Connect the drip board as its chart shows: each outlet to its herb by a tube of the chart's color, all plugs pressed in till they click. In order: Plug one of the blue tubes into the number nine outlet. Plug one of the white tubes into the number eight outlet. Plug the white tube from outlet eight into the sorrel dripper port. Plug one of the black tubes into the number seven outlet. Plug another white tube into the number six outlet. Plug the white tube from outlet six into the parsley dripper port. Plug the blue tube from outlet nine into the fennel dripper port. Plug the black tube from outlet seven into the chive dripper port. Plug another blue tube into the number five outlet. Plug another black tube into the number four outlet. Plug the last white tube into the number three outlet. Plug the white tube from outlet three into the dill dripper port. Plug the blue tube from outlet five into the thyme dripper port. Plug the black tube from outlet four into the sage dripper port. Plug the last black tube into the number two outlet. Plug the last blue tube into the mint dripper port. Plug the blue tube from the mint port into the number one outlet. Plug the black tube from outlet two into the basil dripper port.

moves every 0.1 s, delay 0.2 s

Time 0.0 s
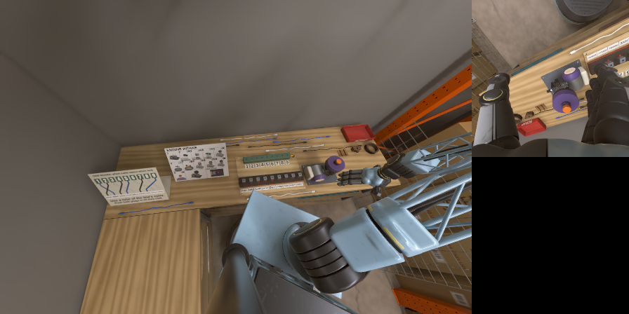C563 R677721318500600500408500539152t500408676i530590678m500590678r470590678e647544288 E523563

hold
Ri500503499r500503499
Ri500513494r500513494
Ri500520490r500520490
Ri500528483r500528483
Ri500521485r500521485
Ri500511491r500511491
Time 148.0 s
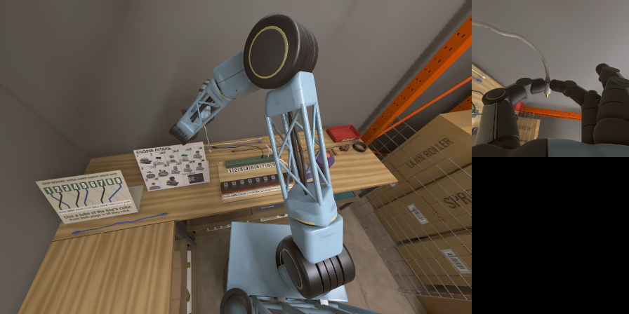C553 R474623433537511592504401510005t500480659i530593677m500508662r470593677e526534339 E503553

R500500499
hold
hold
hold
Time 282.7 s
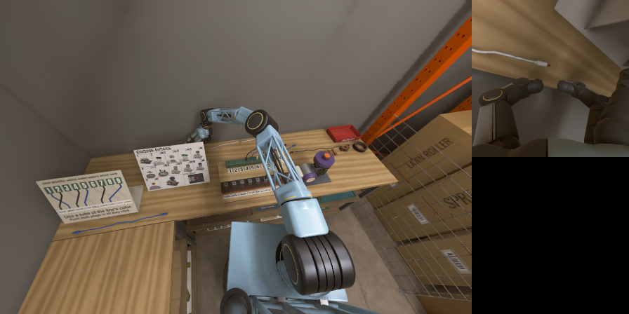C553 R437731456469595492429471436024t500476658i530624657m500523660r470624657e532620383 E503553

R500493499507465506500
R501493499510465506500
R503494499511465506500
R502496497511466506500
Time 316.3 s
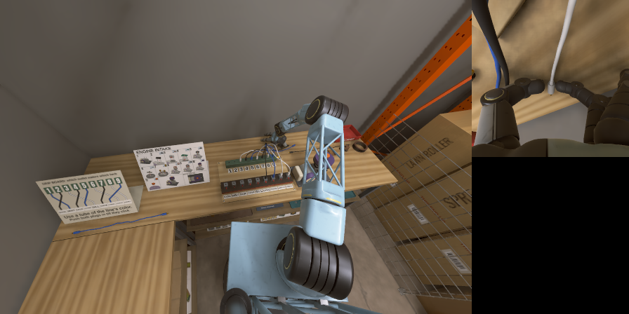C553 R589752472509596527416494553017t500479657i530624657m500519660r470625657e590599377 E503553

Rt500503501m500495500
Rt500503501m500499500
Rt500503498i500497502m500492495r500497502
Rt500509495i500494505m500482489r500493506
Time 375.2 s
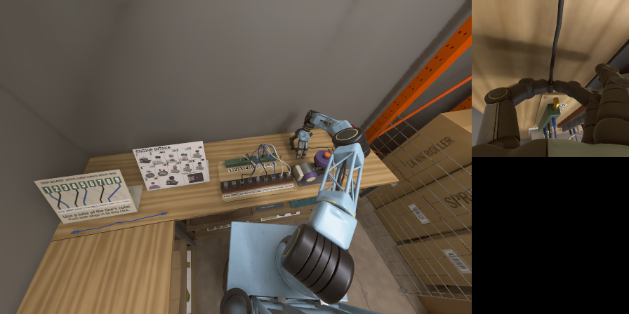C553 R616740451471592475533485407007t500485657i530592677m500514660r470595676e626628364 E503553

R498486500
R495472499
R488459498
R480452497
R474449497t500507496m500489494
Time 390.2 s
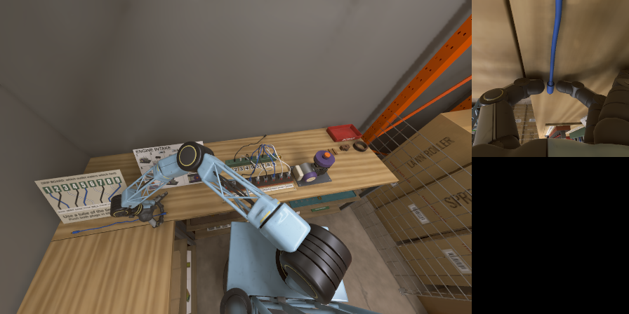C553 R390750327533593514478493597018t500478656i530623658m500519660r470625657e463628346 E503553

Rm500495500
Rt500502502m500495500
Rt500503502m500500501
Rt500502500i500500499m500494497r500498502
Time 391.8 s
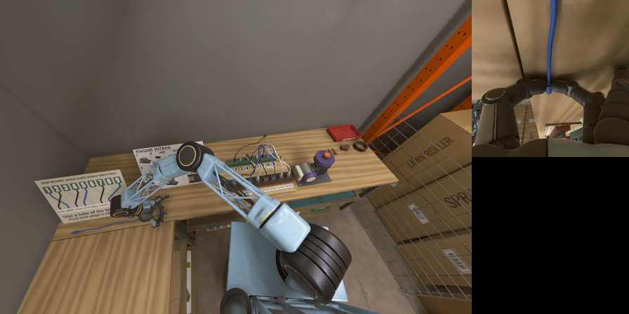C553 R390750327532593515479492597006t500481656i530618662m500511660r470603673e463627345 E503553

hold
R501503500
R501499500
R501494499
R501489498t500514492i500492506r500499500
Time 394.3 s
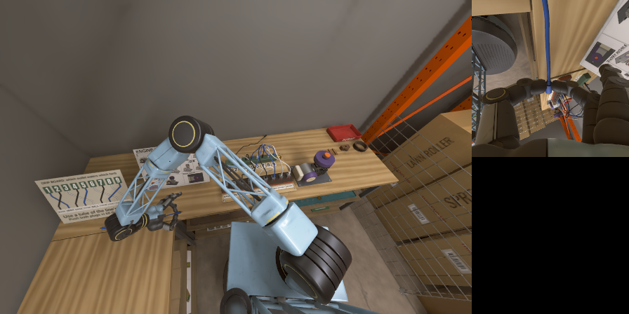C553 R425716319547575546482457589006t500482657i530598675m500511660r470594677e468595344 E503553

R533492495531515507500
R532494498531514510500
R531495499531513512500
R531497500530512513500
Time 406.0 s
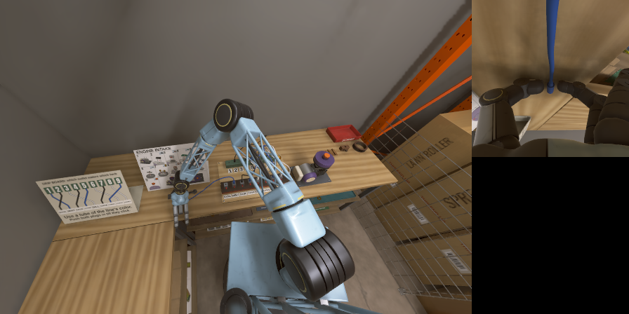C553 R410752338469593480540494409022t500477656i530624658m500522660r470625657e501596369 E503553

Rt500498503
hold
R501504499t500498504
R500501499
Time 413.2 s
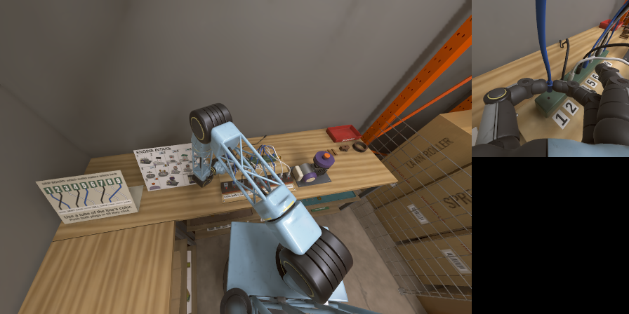C553 R491726417555533577581500442007t500483657i530592677m500513661r470592677e482591355 E503553

R499508499495500504500
R499508499496500503500t500508496i500501499m500486492r500501499
R499506499t500507496m500487493
R500504500
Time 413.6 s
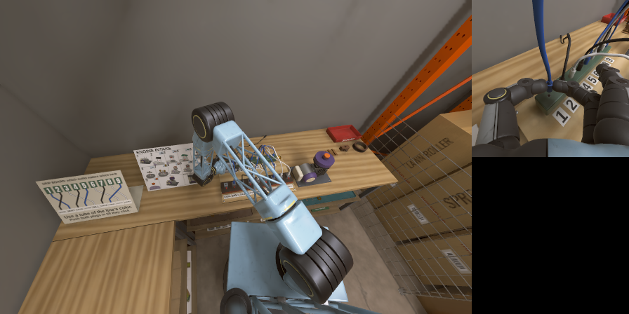C553 R491728417554538575581500441007t500483657i530593677m500513661r470594677e484590356 E503553

R501503501
R501503501
R501503500
R500502500
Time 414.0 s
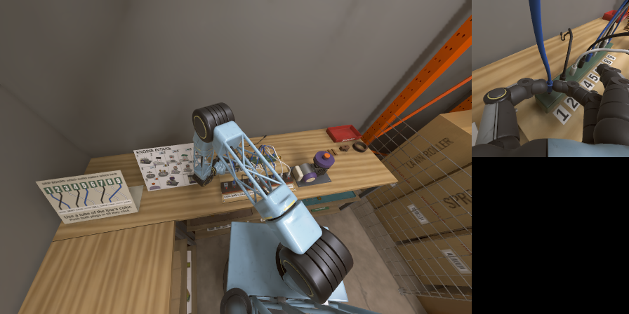C553 R491730417554539575581500442007t500483657i530594676m500512661r470594676e484591357 E503553

hold
hold
hold
R501503500
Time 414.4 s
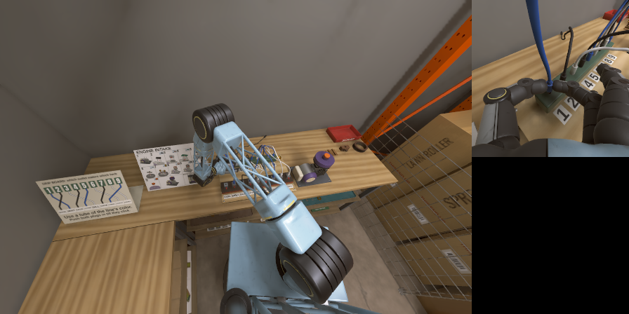C553 R491731417554539575581500442007t500483657i530594676m500512661r470595676e484592357 E503553

R501506501
R501507501
R501507500t500509495m500484491
R501507500t500511494m500482489
R500508500t500512493m500480487
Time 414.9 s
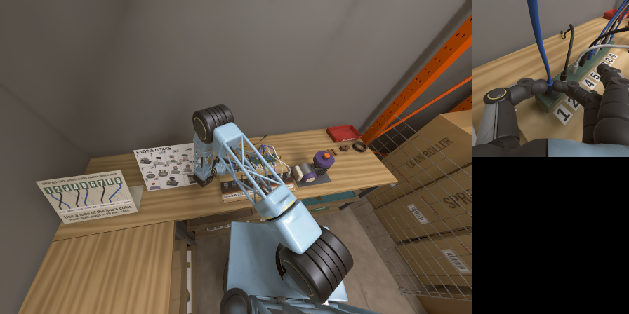C553 R491733417554539575581500441006t500483657i530594676m500512661r470595676e484594357 E503553

Rt500514493m500477486
Rt500515491m500475483
R500503500t500516491m500474482
R500501500
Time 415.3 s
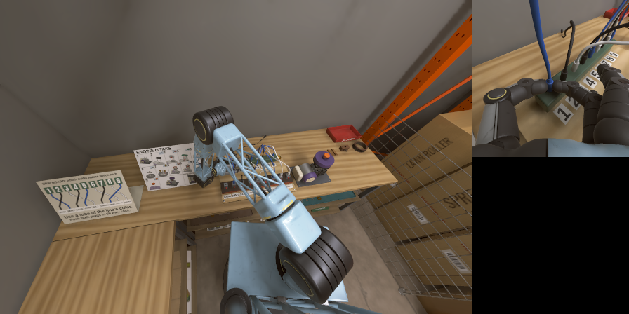C553 R491734417554538575581500441006t500483657i530594676m500512661r470595676e483595358 E503553

hold
hold
R501500500t500508496m500485492
Rt500499500m500499500
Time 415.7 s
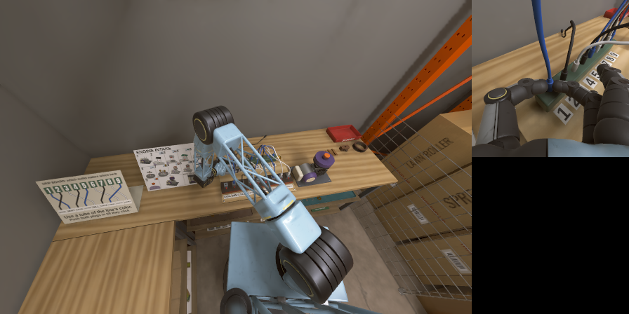C553 R491734417554539575581500442006t500483657i530594676m500513661r470595676e484595358 E503553

R500499500m500501500
Rt500499500
R501497500t500499500m500501500
R502493500t500498500i500502499m500501500r500502499
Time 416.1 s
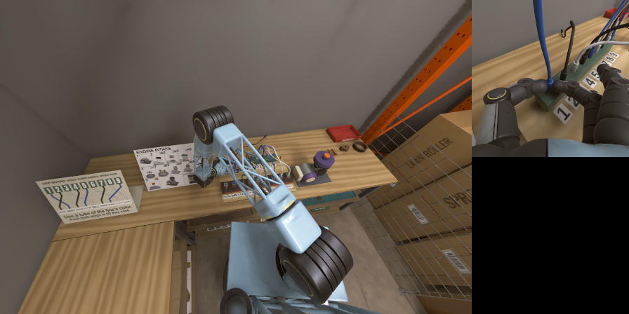C553 R491734417554539575581500442008t500482657i530594676m500513661r470595676e484595358 E503553

R502490499t500497500m500503500
R502489499t500497500
R502493499
Rt500499500i500507497m500502499r500507497
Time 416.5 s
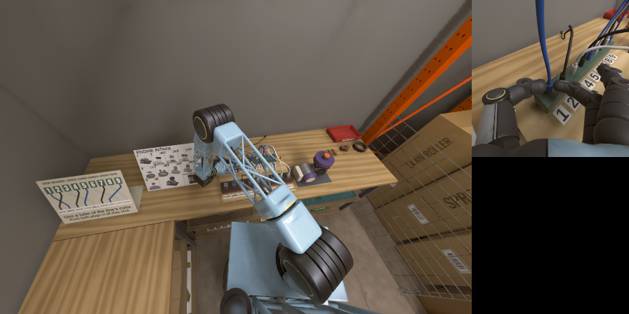C553 R491731417554539575581500442011t500481657i530595675m500515661r470596676e484592357 E503553

Rt500501500i500515492m500501499r500515492
Rt500502501i500527482m500496499r500527482
Rt500505501m500494500
hold
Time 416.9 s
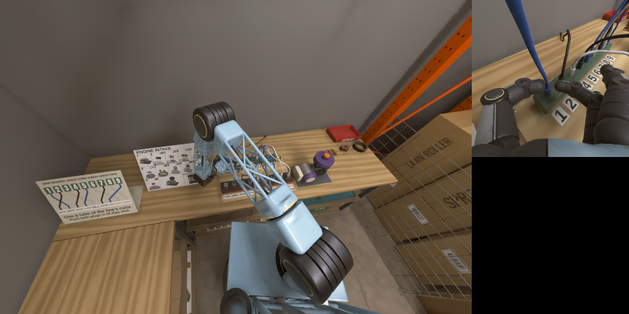C553 R492730417554539575581500442016t500479657i530602672m500518661r470603672e485591357 E503553

Rt500505500m500495500
Rt500499500m500494500
Rm500494500
Rt500504498i500500501m500494497r500499501
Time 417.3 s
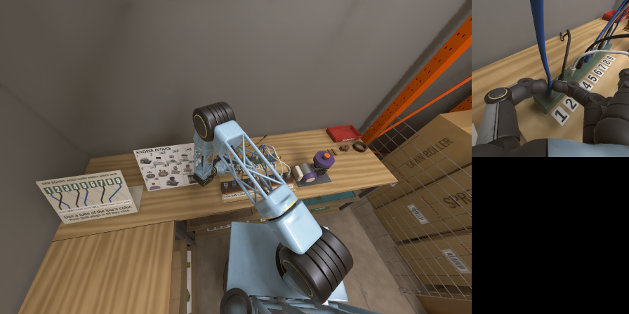C553 R492730417554539575581500442005t500483658i530624657m500512661r470624657e485591357 E503553

Rt500512494i500497503m500486490r500494505
Rt500518490i500493506m500478483r500493506
Rt500518489i500493506m500476482r500492506
Ri500492506r500492506
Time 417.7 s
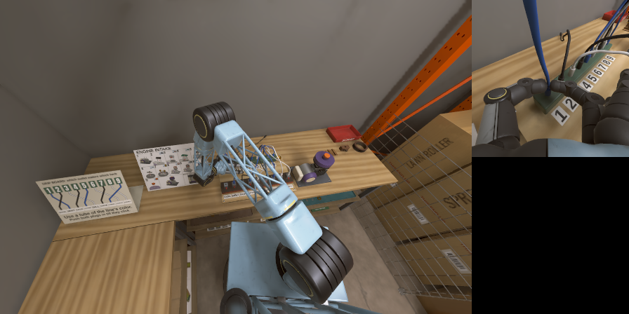C553 R492729417554539575581500442003t500483658i530624657m500508660r470623658e485591357 E503553

Rt500517489i500492506m500476483r500492506
Ri500492506r500492505
Ri500492505r500492505
Rt500518489i500492505r500492505
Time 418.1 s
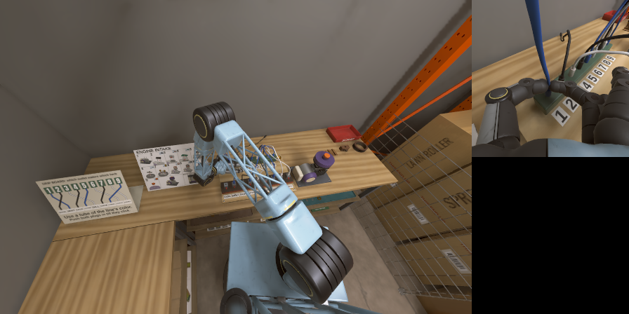C553 R492729417554539575581500442000t500484658i530613666m500508659r470612667e485591357 E503553

Ri500492505r500492505
Ri500492505r500492504
hold
Rr500495502
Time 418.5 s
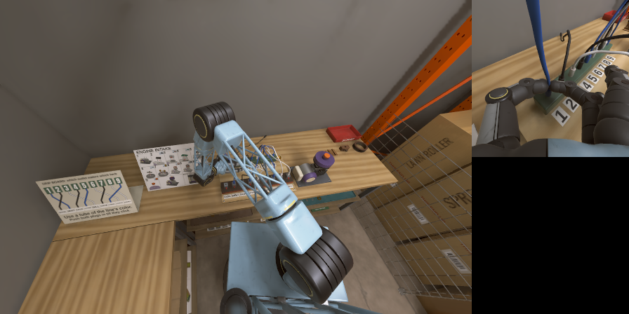C553 R492729417554539575581500442000t500484658i530605671m500508659r470603672e485591357 E503553

Rr500496502
hold
hold
R500501499
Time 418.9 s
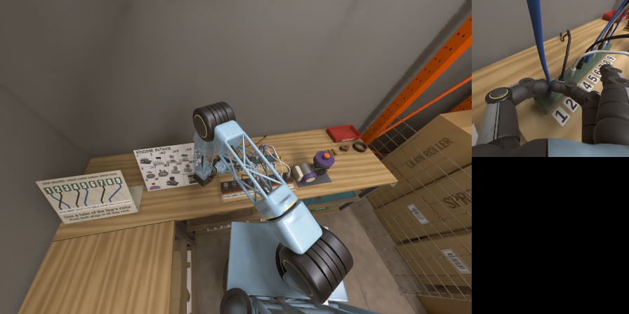C553 R492729417554539575581500442000t500484658i530599675m500508659r470596675e485591357 E503553

R499501499
R499503499
R500505499
R500507498
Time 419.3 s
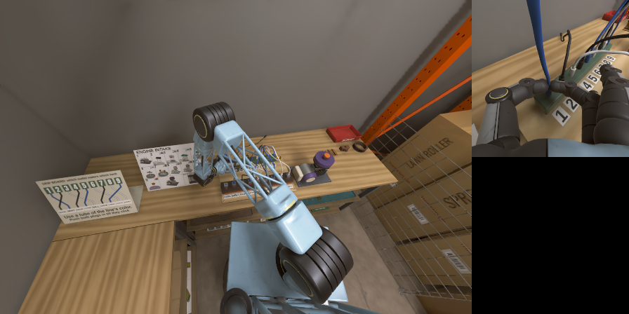C553 R492729417554538575581500441000t500485658i530599675m500508659r470594676e485591357 E503553

R500508498
R500510499
R500511499
R500509498
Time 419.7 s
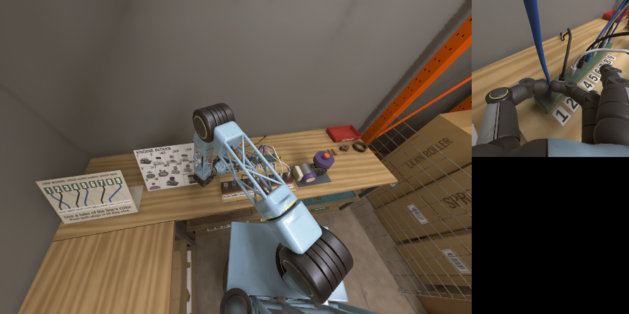C553 R491731417554538575581501441000t500485658i530599675m500508659r470594676e484592357 E503553

hold
R499507497
R499505497
hold
hold
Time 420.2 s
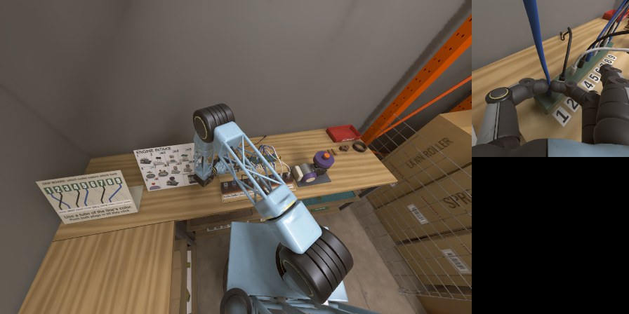C553 R492731417554538575581501441000t500485658i530599675m500508659r470594676e484593358 E503553

R500502499t500515490i500502498m500478485r500503499
R500500499t500507495i500512493m500491493r500515492
R500500500t500498499i500520487m500506499r500517491
Rt500494499i500521485m500511500r500525482
Rt500494500i500515488m500511501r500516489
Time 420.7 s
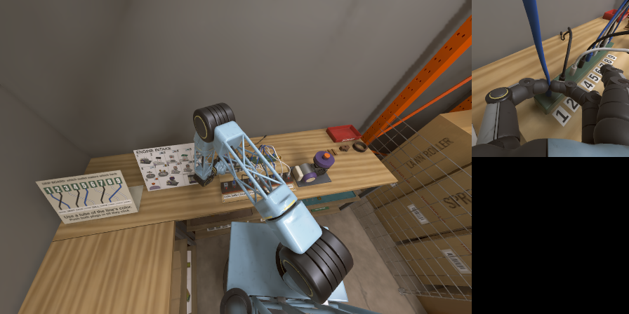C553 R492731417554539575581500441000t500484658i530602673m500508660r470599675e485592357 E503553

R499498498t500495500r500512490
R494493490t500498500m500503500
R487486481500498500500m500500501
R483474477501490501500m500499500r500501499
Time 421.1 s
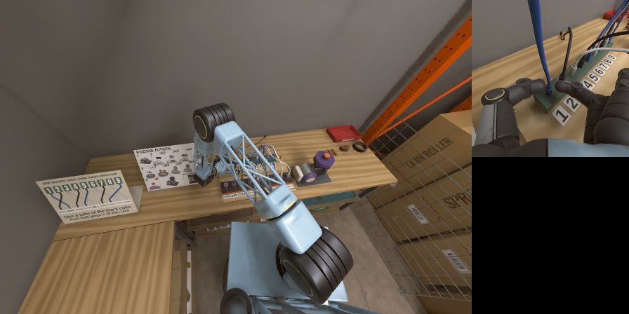C553 R491730416554539575581500442018t500479658i530624657m500520660r470623658e484591356 E503553

R480464477502482502500
R476462479502482504500
R469465481503488507500
R462469485504497509500
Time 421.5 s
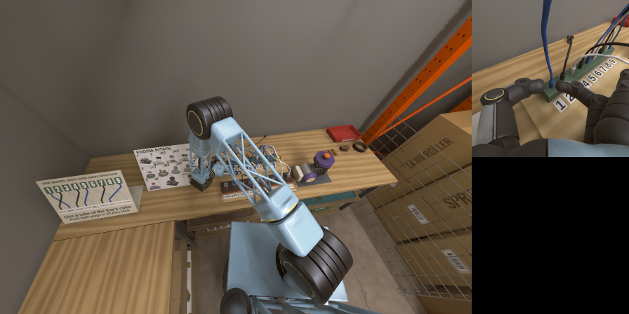C553 R484720408542539582589502454018t500478657i530625657m500519660r470624657e483580350 E503553

R458471489504504510500
R457470495504509512500
R459467501503511515500
R466465512502513517500
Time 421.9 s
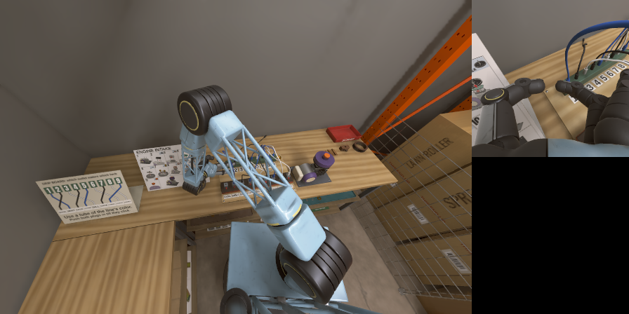C553 R468706401530539587591516461018t500478657i530625657m500519660r470625657e482568342 E503553

R475464524502514519500
R489468536501514521500
R501472544499514523500
R511476548498514525500
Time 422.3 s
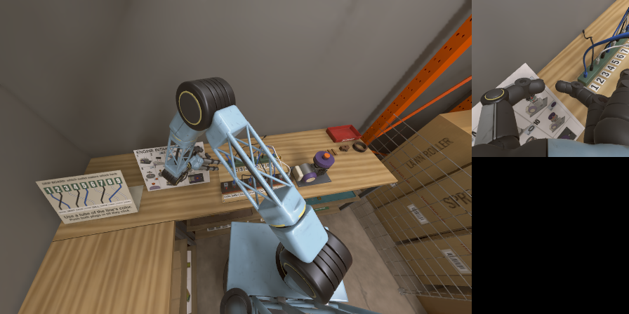C553 R453691406536544582575539446018t500478657i530625657m500519660r470625657e486560340 E503553

R518480549498515526500
R524485547497515527500
R530491545496515527500
R537496541495515527500
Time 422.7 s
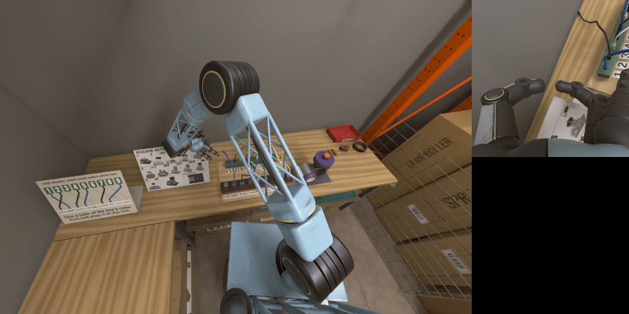C553 R456681426536559573542559431018t500478657i530625657m500519660r470625657e502553345 E503553

R541503537494514527500e551490512
R543508531493513526500e548491509
R544512526492512525500e549496510
R542515523492512523500e552502514
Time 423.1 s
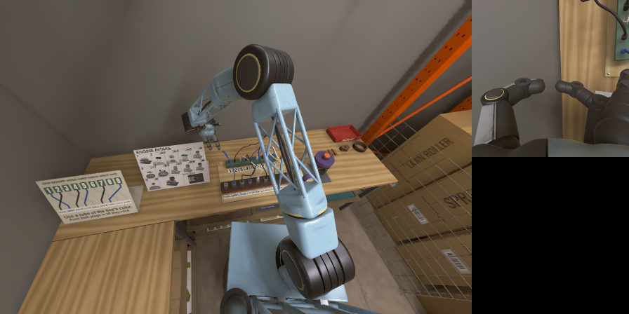C553 R470679443525576561499563422018t500478657i530625657m500519660r470625657e522548351 E503553

R541517522491511521500
R540518521490511519500
R540518521490511518500
R539520520490511517500
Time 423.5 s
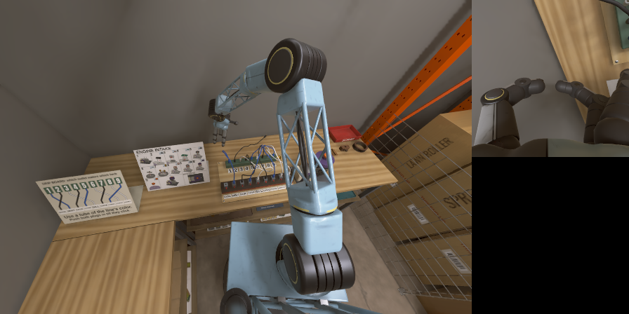C553 R487685454507588548464547419018t500478657i530625657m500519660r470625657e543549357 E503553

R541522522489511516500
R543525524488512516500
R545526524489512515500
R545526523490510513500
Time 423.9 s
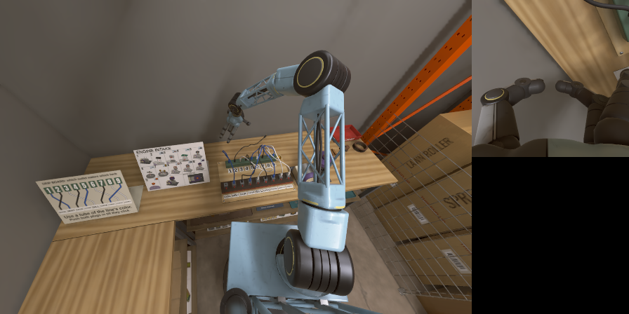C553 R503693463492594534441523423018t500478658i530625657m500519660r470625657e568560366 E503553

R543526523491509510500
R542526523492508508500
R541526523494507506500
R541526522497506504500
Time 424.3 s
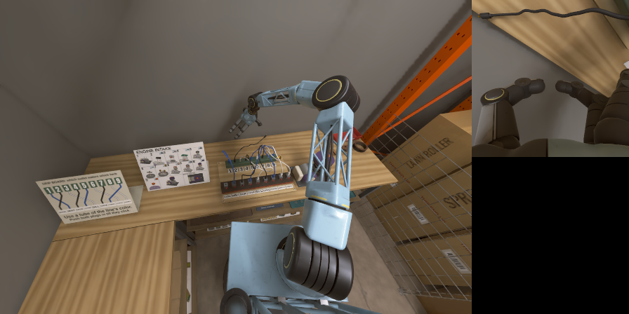C553 R522704473479595521427499432018t500478658i530625657m500519660r470625657e589581372 E503553

R538530521499504502500
R532536518
R521541512
R511541506
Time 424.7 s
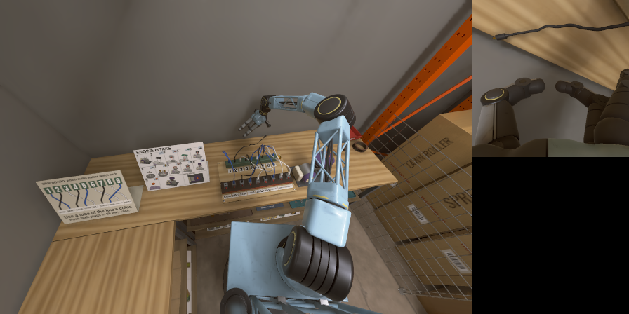C553 R539715483474595517421489439018t500478658i530625657m500519660r470625657e598600375 E503553

R504533502
R501524500
R500512500
R499504500
